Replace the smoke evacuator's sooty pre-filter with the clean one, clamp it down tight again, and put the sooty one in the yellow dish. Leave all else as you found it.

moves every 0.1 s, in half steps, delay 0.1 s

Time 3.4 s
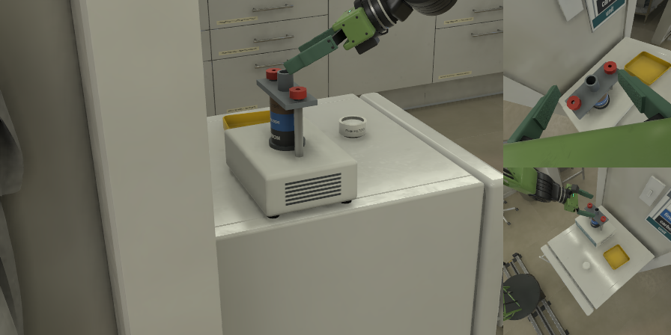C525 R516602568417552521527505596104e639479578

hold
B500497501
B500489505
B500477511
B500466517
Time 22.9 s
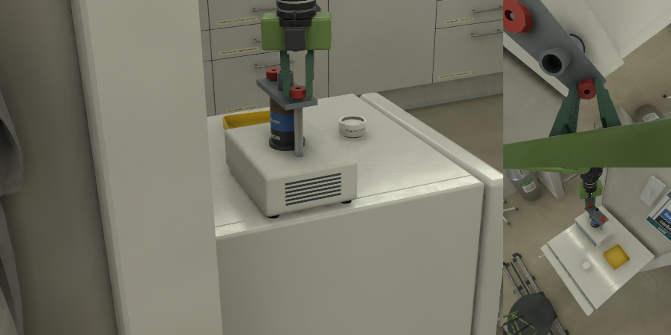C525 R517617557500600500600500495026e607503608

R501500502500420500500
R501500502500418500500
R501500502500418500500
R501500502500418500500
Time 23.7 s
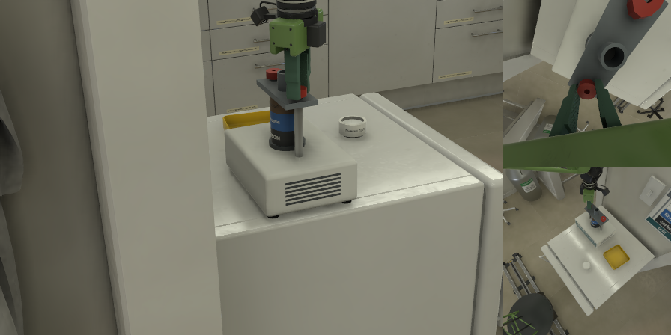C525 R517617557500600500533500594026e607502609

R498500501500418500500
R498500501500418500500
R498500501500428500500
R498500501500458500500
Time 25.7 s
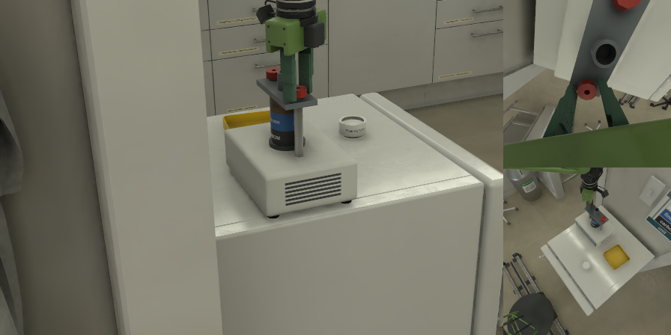C525 R517617557500600500567500575037e607502609

R500500500500580500500
R500500500500582500500
R500500500499582498500
R500500500499582498500
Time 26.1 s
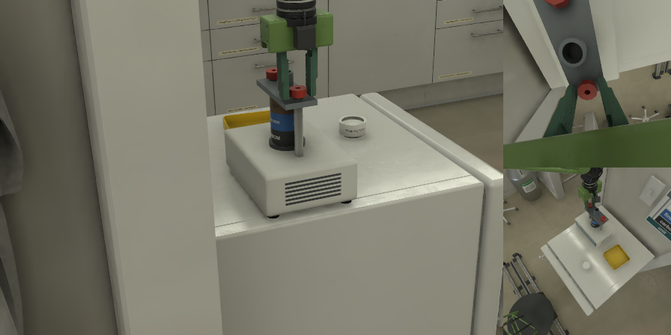C525 R517617557500600500597500524037e607502609

R500500500500582500500
R500500500500580500500
R500500500500580500500
R500502500502582499500
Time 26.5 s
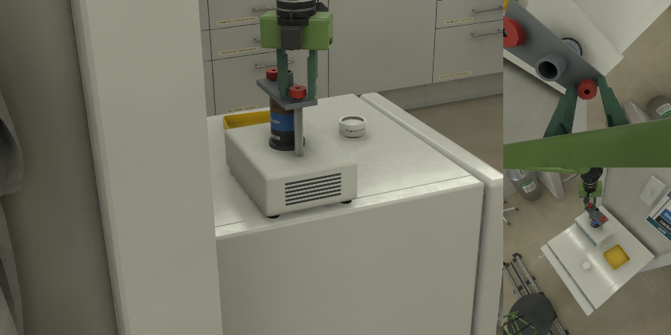C525 R517617557500600499594500465037e607502609

R502500499502582499500
R500500500500580500500
R500500500500580500500
R500500500500582500500
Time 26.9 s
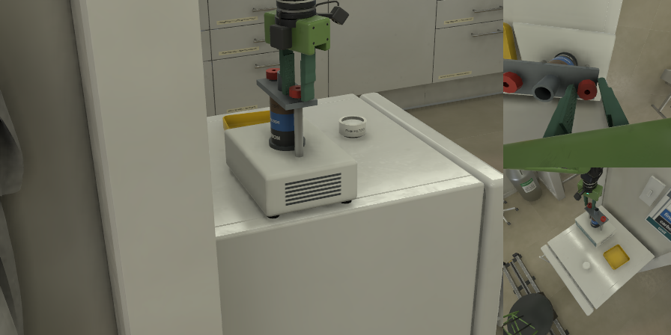C525 R517617557500600500557500418037e606503609

R500500500500582500500
R500500500500582500500
R500500500500582500500
R500500500500580500500
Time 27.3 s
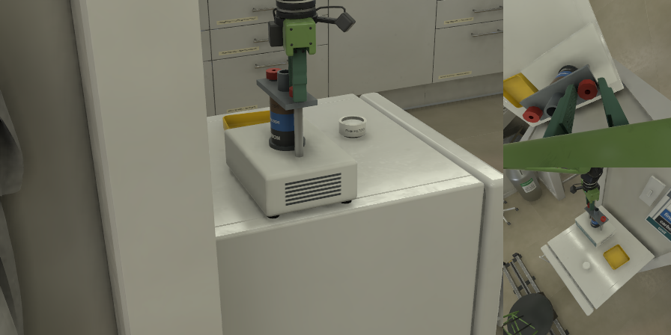C525 R517617557500600500500500400037e606503609

R500500500500580500500
R500500500500582500500
R500500500500582500500
R500500500500580500500
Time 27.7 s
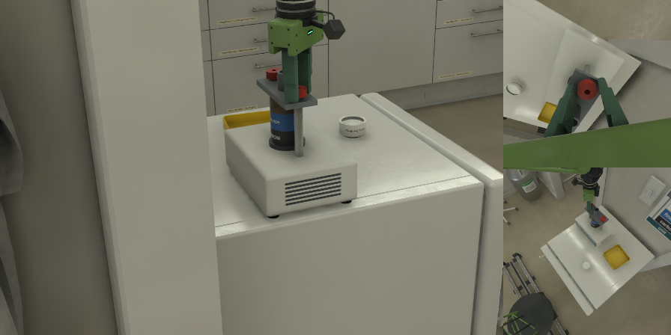C525 R517617557500600500443500418037e606503609

R500500500500580500500
R500500500500582500500
R500500500500582500500
R500500500500582500500
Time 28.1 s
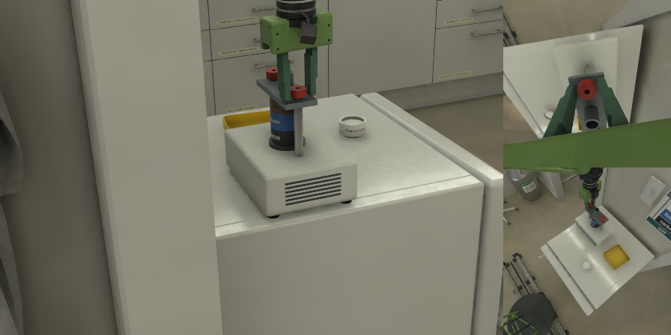C525 R517617557500600500404500472037e606503609

R500500500500582500500
R500500500500580500500
R500500500500580500500
R500500500500568500500
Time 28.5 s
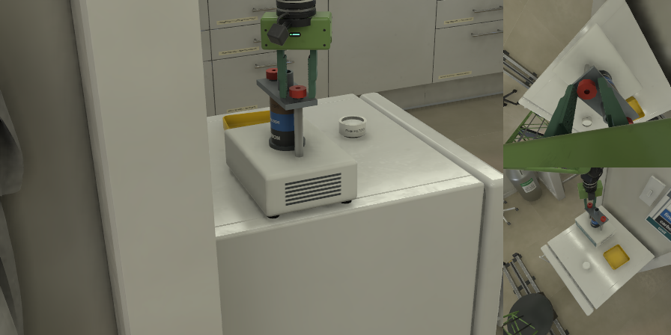C525 R517617557500600500405500531037e607502609

R500500500500538500500
hold
hold
R500500500500500500480
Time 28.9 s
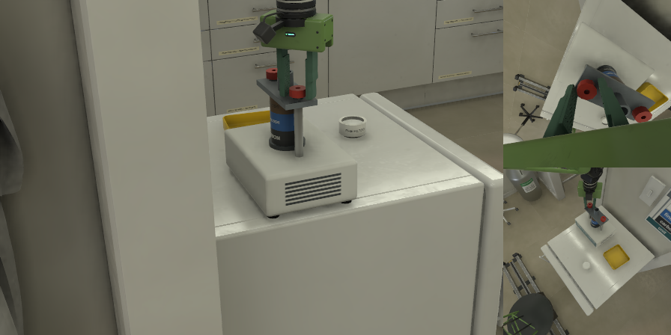C525 R517617557500600500412500547037e607502609

hold
hold
hold
hold
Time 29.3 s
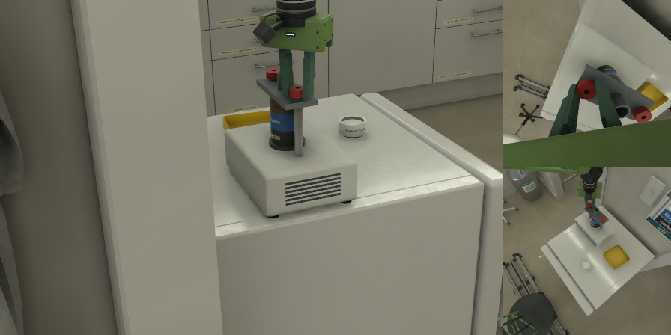C525 R517617557500600500412500547027e607502609

hold
R500500500500488500500
R500500500500456500500
R500498500500430500500
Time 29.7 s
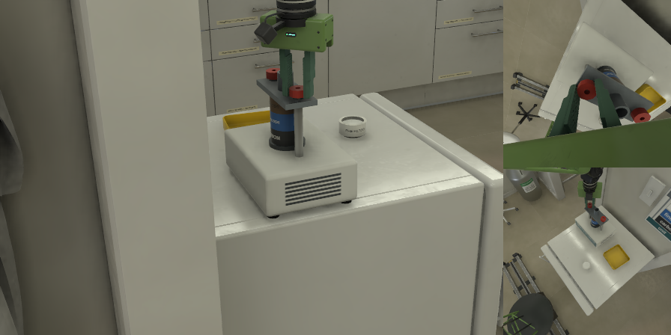C525 R517617557500600500408500540026e607502609

R500498500500420500500
R500498500500418500500
R500498500500418500500
R500500500500418500500
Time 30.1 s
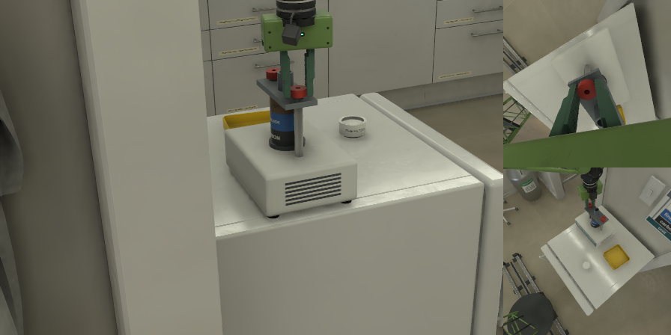C525 R517617557500600500402500482026e606502609

R500500500500418500500
R500500500500420500500
R500500500500420500500
R500500500500418500500
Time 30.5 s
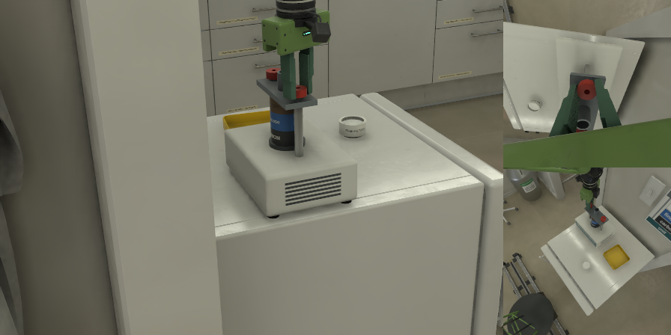C525 R517617557500600500429500430026e606503609

R500500500500418500500
R500500500500418500500
R500498500500418500500
R500498500500420500500
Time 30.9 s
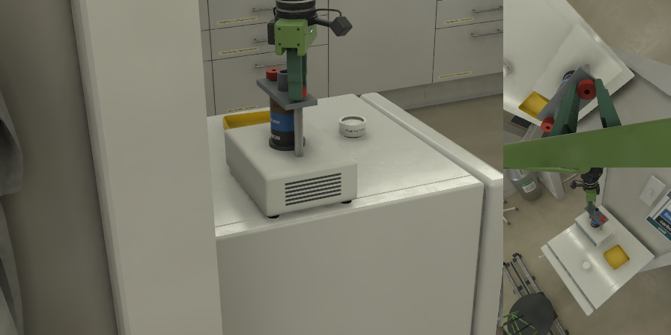C525 R517617557500600500482500402026e606503609

R500498500500420500500
R500500500498418501500
R500500500498418501500
R500500500500418500500
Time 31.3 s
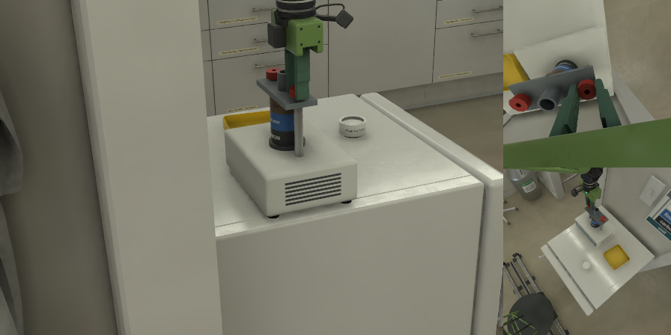C525 R517617557500600500540500409026e606503609

R500500500500418500500
R500500500498418501500
R500500500498420501500
R500500500500420500500
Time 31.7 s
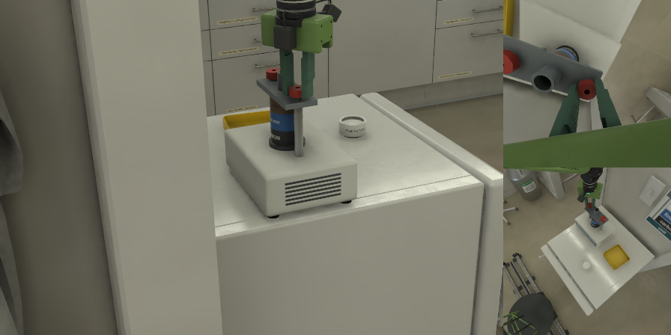C525 R517617557500600500589500454026e607503608

R500500500500418500500
R500500500499418498500
R501498502499418498500
R500498500500418500500
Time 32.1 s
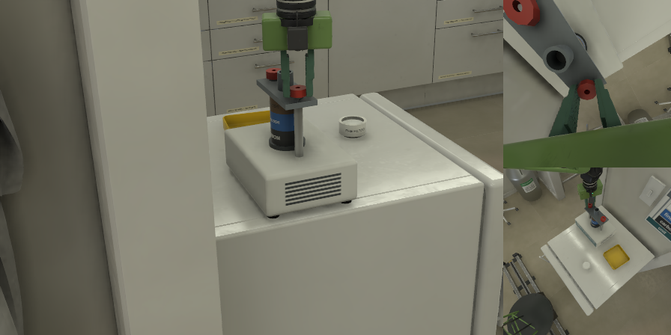C525 R517617557500600500599500513026e607502608

R500498500500418500500
R500498500499420498500
R500498500499420498500
R500500500499418498500
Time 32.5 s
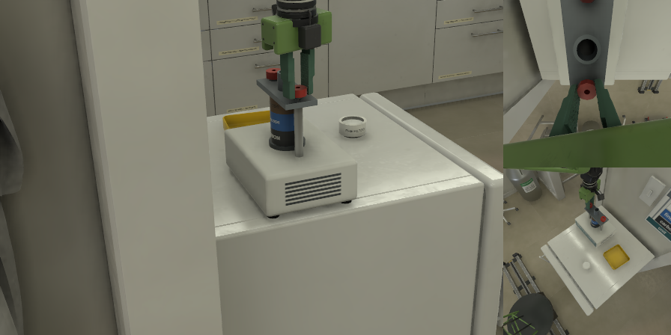C525 R517617557500600500579500561026e607502608

R500500500499418498500
R500500500499418498500
R500500500500418500500
R500500500500418500500
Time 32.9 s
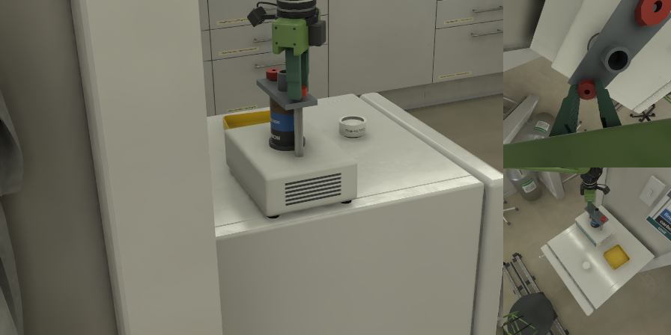C525 R517617557500600500530500595026e607502609

R500500500500420500500
R500500500500422500500
R500500500500448500500
hold
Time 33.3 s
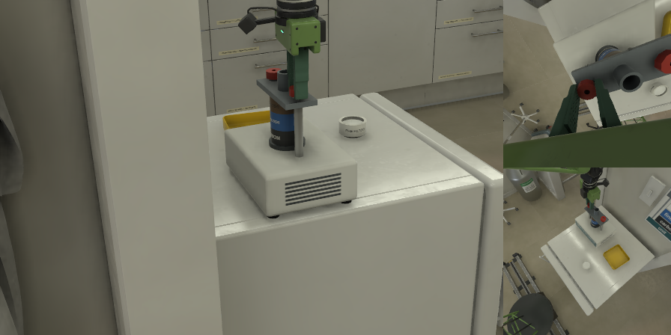C525 R517617557500600500474500597026e607502609

hold
hold
R500500500500500500510
hold
hold
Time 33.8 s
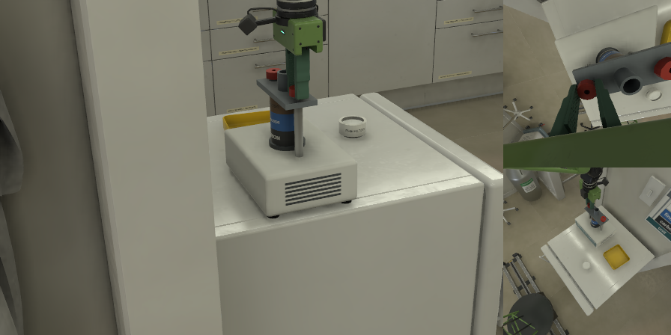C525 R517617557500600500471500596027e607502609

hold
R500500500500514500500
R500500500500546500500
R500500500500572500500
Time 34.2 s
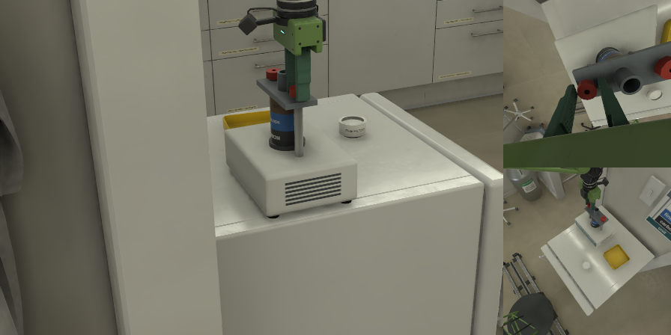C525 R517617557500600500475500597037e607502609

R500500500500582500500
R500500500499582498500
R500500500499580498500
R498500501502580499500
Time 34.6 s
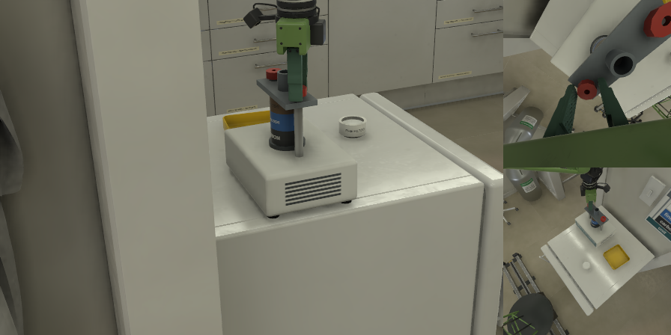C525 R517617557500600499537500593037e606502609

R500498500502582499500
R500500500500582500500
R500500500500582500500
R500500500500582500500
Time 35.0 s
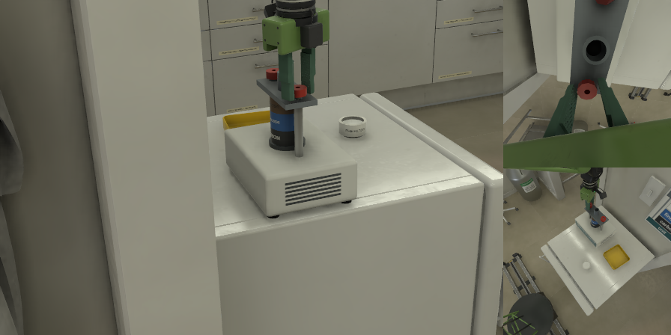C525 R517617557500600500579500561037e606502609

R500500500500580500500
R500500500500580500500
R500500500500582500500
R500500500500582500500
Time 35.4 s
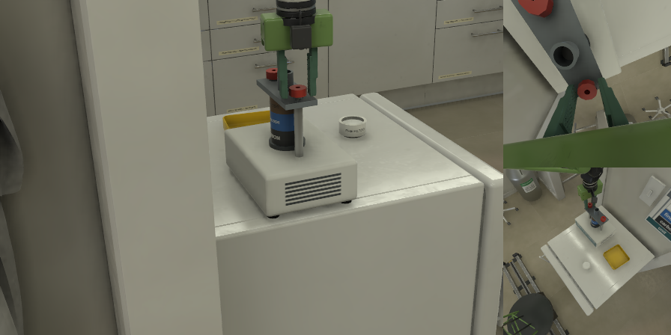C525 R517617557500600500600500498037e607502609

R500500500500580500500
R500500500500580500500
R500500500500582500500
R500500500500582500500
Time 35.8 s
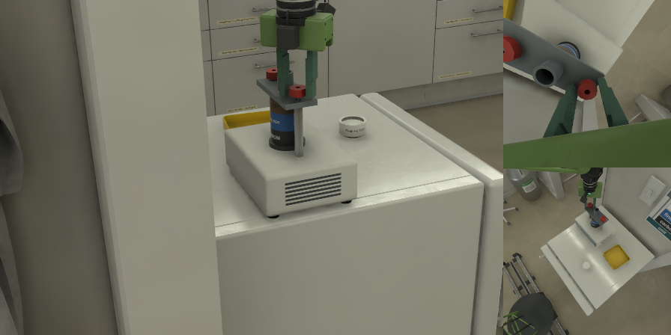C525 R517617557500600500586500448037e607502609

R500500500500582500500
R500502500499582498500
R500500500499580498500
R500500500500580500500
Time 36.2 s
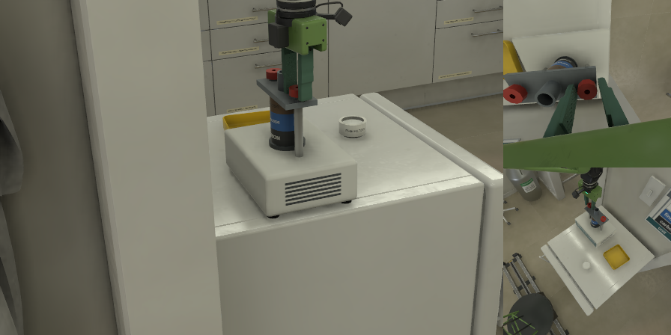C525 R517617557500600499533499406037e606503609

R500500500500582500500
R500498500500582500500
R500500500502580499500
R502500499502580499500
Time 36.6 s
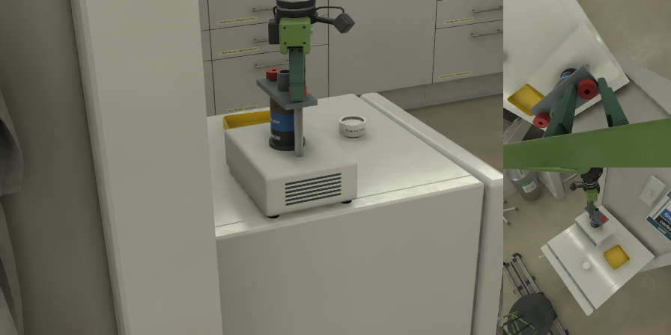C525 R517617557500600499481500402037e607502609

R500500500500582500500
R498500501500582500500
R500500500500582500500
R502500499500582500500
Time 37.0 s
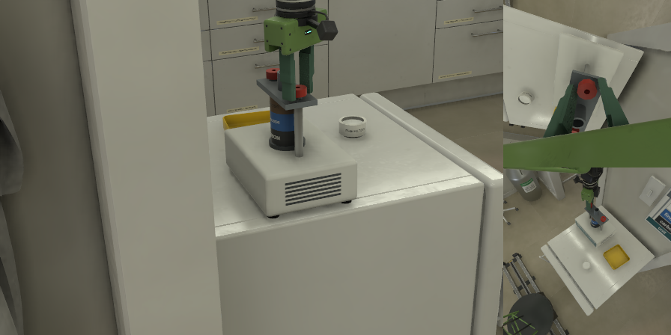C525 R517617557500600500429500430037e606503609

R500500500500570500500
R500500500500540500500
hold
R500500500500502500500
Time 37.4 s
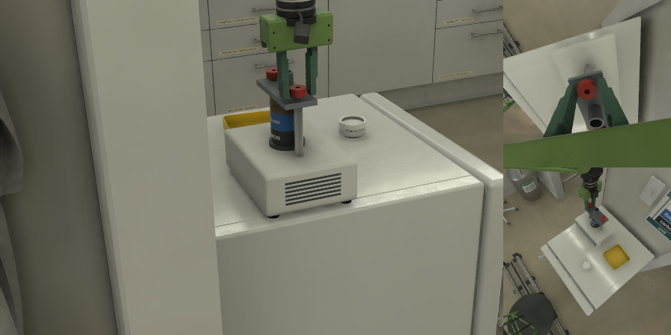C525 R517617557500600500404500471037e607502609

R500500500500500500480
hold
hold
hold
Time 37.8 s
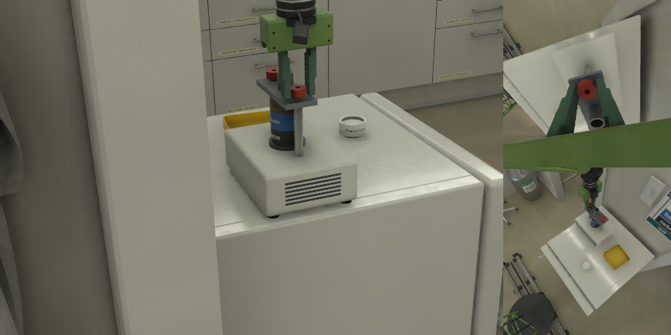C525 R517617557500600500404500471027e606503609

hold
hold
R500500500500490500500
R500500500500460500500
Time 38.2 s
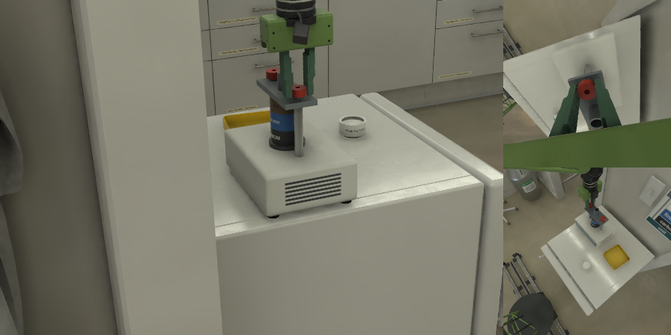C525 R517617557500600500405500470026e606503609

R500500500500432500500
R500500500500420500500
R500500500500418500500
R500500500500418500500
